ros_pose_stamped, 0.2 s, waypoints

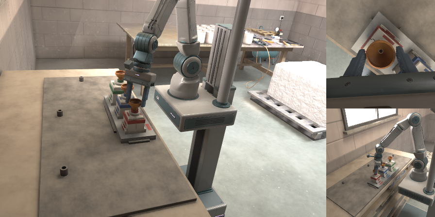R 395 237 154, 16 16 -97, 68 -74 0, 56. Base. Camera 698 1131 614, -38 -81 -45, -92 38 10
pose: {position: {x: 0.3949, y: 0.2372, z: 0.1544}, orientation: {x: -0.926, y: -0.361, z: -0.106, w: 0.043}}
gripper: {position: 0.0563}
base: {forward: 0.0000, left: 0.0000, turn_left: 0.000}

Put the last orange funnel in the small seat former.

pose: {position: {x: 0.3950, y: 0.2374, z: 0.1544}, orientation: {x: -0.925, y: -0.361, z: -0.106, w: 0.042}}
gripper: {position: 0.0643}
